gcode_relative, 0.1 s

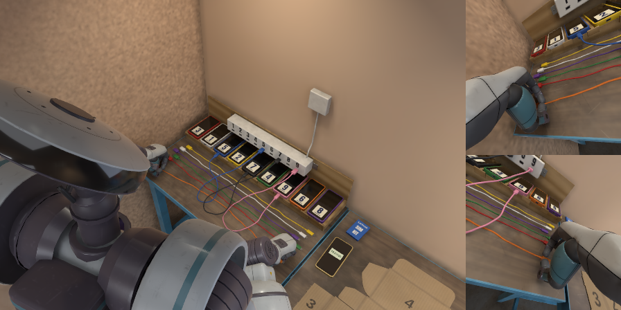R 439 -228 -2, 5 -3 -100, 88 -47 6, 0, tips 24 44 132, 27 71 135, 9 55 90. L 622 347 -1, 5 0 -100, -100 -5 -5, 0, tips 24 -46 133, 28 -66 135, 9 -54 89. Base. Camera -199 -361 1177, 62 29 -72, 41 -91 -1

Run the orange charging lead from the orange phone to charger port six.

T1 G91 G1 X-1.0 Y0.7 Z4.6
T2 G91 G1 X-1.1 Y0.0 Z4.5
